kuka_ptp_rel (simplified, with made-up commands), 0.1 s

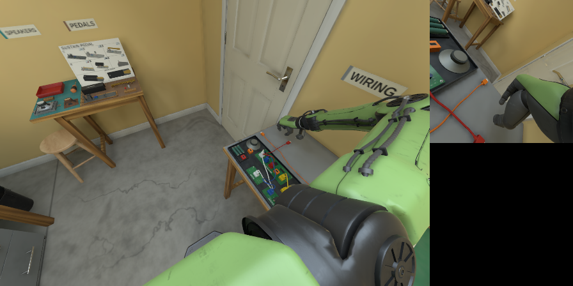R joints -49 96 75 7 80, 414 -634 69, 8 -28 -96, 99 13 4, 14, tips 15 27 124, 15 67 125, 6 43 74, -10 40 66. Torso joints 709. Base. Head -29 52. Camera 116 -37 656, 55 -30 -78, -48 -88 0

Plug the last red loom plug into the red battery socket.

PTP_REL {A1 0.51, A2 -0.74, A3 2.28, A4 -5.97, A5 -3.28}
GRIP(13.1)
SET_torso({t1 -1.9})
